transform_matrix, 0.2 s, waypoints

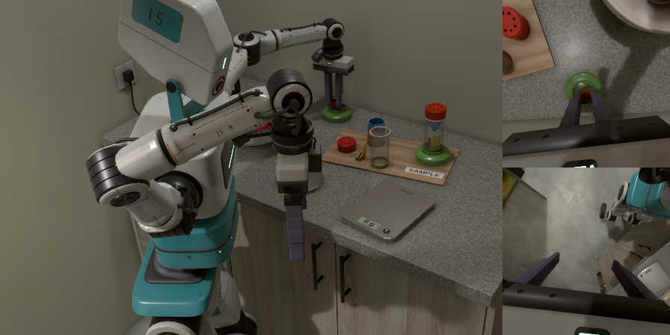R 324 -392 383, 0 0 -100, 0 100 0, 128. L 397 687 58, 0 0 -100, -87 50 0, 23. Base. Camera 386 -1257 1076, -13 83 -54, 99 9 -10
right matrix: -1.000 0.001 0.001 0.324 0.001 1.000 0.000 -0.392 -0.001 0.000 -1.000 0.383; gripper: 0.128
left matrix: -0.497 -0.868 0.001 0.397 -0.868 0.497 -0.003 0.687 0.002 -0.002 -1.000 0.058; gripper: 0.023
base: 0.000 0.000 0.000

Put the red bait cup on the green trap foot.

left matrix: -0.497 -0.868 0.002 0.397 -0.868 0.496 -0.003 0.687 0.002 -0.003 -1.000 0.058; gripper: 0.039
